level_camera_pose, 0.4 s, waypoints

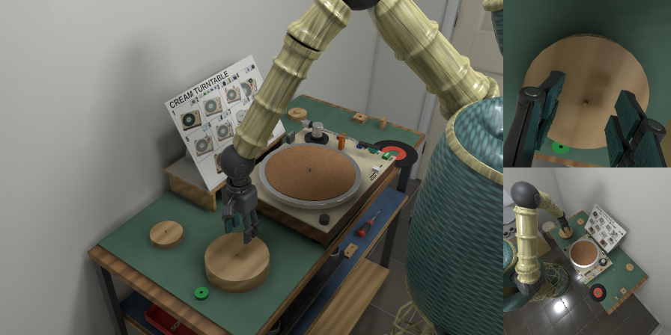R -40 904 921, 1 100 1, 78 0 -63, 53. Base. Camera 1042, -1 60 80, 100 1 0
R490726480501600501578500437053 B500500500

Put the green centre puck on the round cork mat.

R464735453501600500578500437053
